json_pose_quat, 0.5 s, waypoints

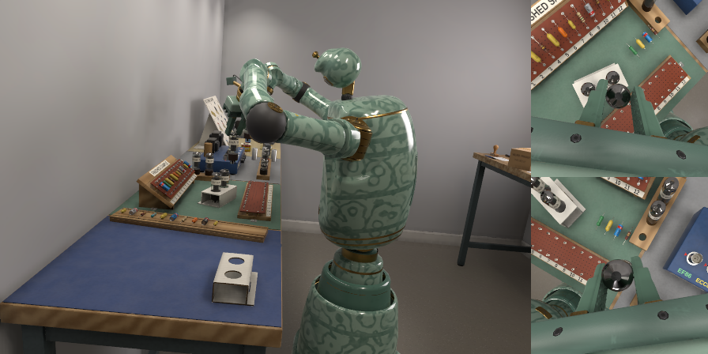R 461 -136 234, 31 33 -89, 74 -67 0, 29. L 455 129 237, 35 -40 -85, -75 -67 0, 30. Base. Camera 167 1402 421, 13 -96 -24, -98 -16 8
{"right": {"position": [0.461, -0.136, 0.234], "rotation": [0.091, -0.890, -0.394, -0.213], "gripper": 0.029}, "left": {"position": [0.455, 0.129, 0.237], "rotation": [0.114, 0.878, -0.392, 0.249], "gripper": 0.030}, "base": [0.000, 0.000, 0.000]}

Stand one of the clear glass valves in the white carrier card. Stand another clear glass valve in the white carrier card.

{"right": {"position": [0.461, -0.134, 0.235], "rotation": [0.091, -0.890, -0.394, -0.212], "gripper": 0.023}, "left": {"position": [0.456, 0.131, 0.237], "rotation": [0.115, 0.878, -0.392, 0.250], "gripper": 0.024}, "base": [-0.018, 0.108, 0.066]}
